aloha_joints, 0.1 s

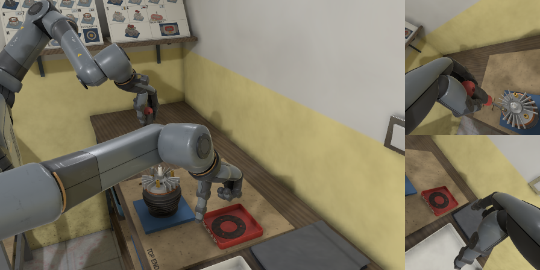R joints 108 114 -107 129 94 -46 16, 517 -339 283, 0 1 -100, 94 35 0, 71, tips 17 -13 122, 29 105 124, 6 43 74, -13 40 66. L joints 129 57 -100 126 95 -91 127, 490 57 351, -1 0 -100, -77 -64 0, 25, tips 17 -26 123, 26 -69 125, 6 -66 124, -13 -40 64. Torso joints 720. Base. Camera 223 -862 738, 40 81 -43, 89 -45 -2
[2.248, 0.988, -1.741, 2.198, 1.660, -1.581, 2.222, 0.26, 0.017, -0.026, 0.123, 0.026, -0.069, 0.125, 0.006, -0.066, 0.124, -0.013, -0.040, 0.064, 1.886, 1.982, -1.876, 2.245, 1.644, -0.806, 0.277, 0.74, 0.017, -0.013, 0.122, 0.029, 0.105, 0.124, 0.006, 0.043, 0.074, -0.013, 0.040, 0.066, 0.720, 0.000, 0.000, 0.000]

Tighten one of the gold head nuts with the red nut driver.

[2.177, 1.189, -1.720, 2.343, 1.451, -1.330, 1.781, 0.10, 0.018, -0.039, 0.120, 0.025, -0.061, 0.123, 0.006, -0.061, 0.122, -0.013, -0.040, 0.061, 1.886, 1.981, -1.876, 2.244, 1.644, -0.807, 0.277, 0.74, 0.017, -0.013, 0.122, 0.029, 0.105, 0.124, 0.006, 0.043, 0.075, -0.013, 0.040, 0.066, 0.720, 0.000, 0.000, 0.000]
